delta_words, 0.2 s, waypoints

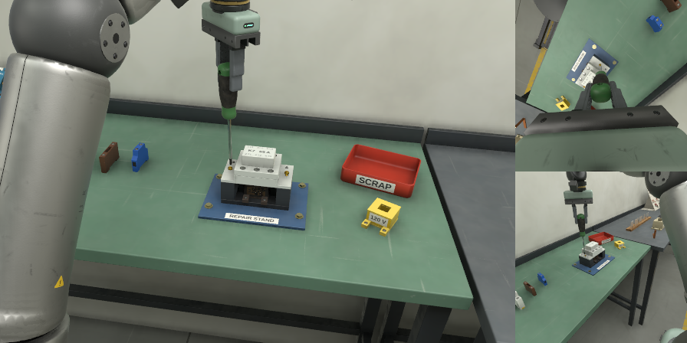R -37 291 750, 0 100 0, -55 0 83, 31. Camera 535, 2 54 84, 100 -4 0

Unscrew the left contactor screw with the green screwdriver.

R right 1 cw 30 close 9
